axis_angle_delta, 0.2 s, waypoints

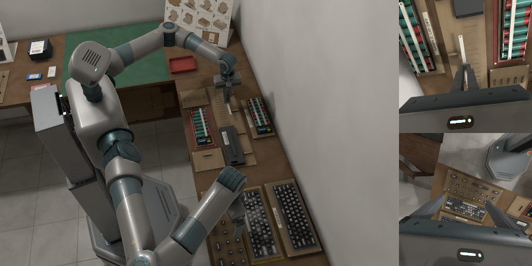R 356 -531 1050, 0 0 -100, 0 100 0, 128. L 659 128 857, 1 0 -100, -98 21 -1, 9. Base. Camera 120 -959 2191, 20 57 -80, 93 -37 -4

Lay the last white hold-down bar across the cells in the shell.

right position: 0.0 0.0 0.0; rotation: -0.69 -0.72 0.04 0.1
left position: -6.3 -1.8 0.2; rotation: 0.00 0.99 0.13 0.9; gripper: 0.0
base: -0.1 0.0 0.0
